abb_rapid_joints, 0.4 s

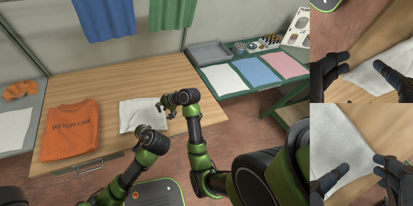R joints -1 1 125 34 -91 143, 484 -136 893, 7 11 -99, -63 -77 -13, 40, tips 0 -29 145, 12 28 147, -12 28 146. L joints -56 -3 127 -51 -108 -101, 366 -21 883, 24 -10 -97, 73 67 11, 39, tips 0 29 145, 12 -28 147, -12 -28 146. Torso joints 568. Base. Head -10 55. Camera 103 -13 1563, 56 -10 -82, -17 -98 0
T_ROB_R: MoveAbsJ [-1.2,0.9,125.2,34.4,-91.1,142.7], vmax, fine, tool0;
T_ROB_R: g_MoveTo 39.6;
T_ROB_R: Set_thumb [0.0,-29.1,145.2];
T_ROB_R: Set_index [11.5,27.6,146.6];
T_ROB_R: Set_middle [-11.5,27.6,146.3];
T_ROB_L: MoveAbsJ [-56.0,-3.5,127.1,-51.3,-108.2,-100.9], vmax, fine, tool0;
T_ROB_L: g_MoveTo 39.3;
T_ROB_L: Set_thumb [0.0,28.7,145.5];
T_ROB_L: Set_index [11.5,-27.7,146.8];
T_ROB_L: Set_middle [-11.5,-27.8,146.4];
Set_torso [568.1];
Set_base [0.0,0.0,0.0];
Set_head [-10.0,55.0];

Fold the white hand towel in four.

T_ROB_R: MoveAbsJ [0.9,0.7,123.7,36.7,-90.4,148.5], vmax, fine, tool0;
T_ROB_R: g_MoveTo 39.7;
T_ROB_R: Set_index [11.5,27.7,146.5];
T_ROB_R: Set_middle [-11.5,27.8,146.2];
T_ROB_L: MoveAbsJ [-56.5,-1.5,125.2,-51.0,-110.8,-99.8], vmax, fine, tool0;
T_ROB_L: g_MoveTo 39.2;
T_ROB_L: Set_thumb [0.0,29.0,145.4];
T_ROB_L: Set_index [11.5,-27.4,146.7];
T_ROB_L: Set_middle [-11.5,-28.0,146.3];
Set_base [0.0,-0.1,0.0];
Set_head [-10.0,54.9];
